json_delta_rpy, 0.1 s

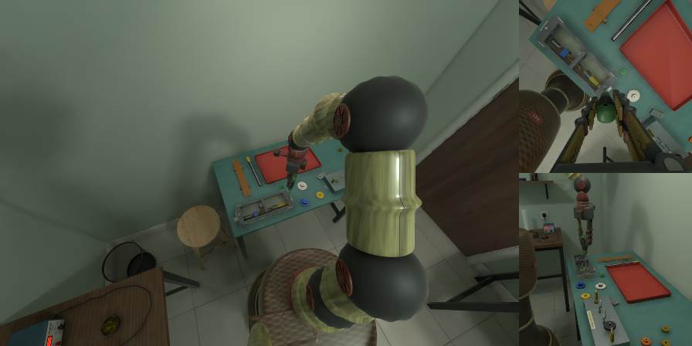R 497 -35 964, 0 -1 -100, 87 -49 0, 31. Base. Camera 47 181 1745, 55 -8 -83, -15 -99 0

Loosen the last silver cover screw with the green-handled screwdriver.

{"arm": {"position": {"x": -2.2, "y": 0.7, "z": -0.1}, "rotation": {"roll": 0.0, "pitch": 0.2, "yaw": 10.1}, "grip": 0.00}}
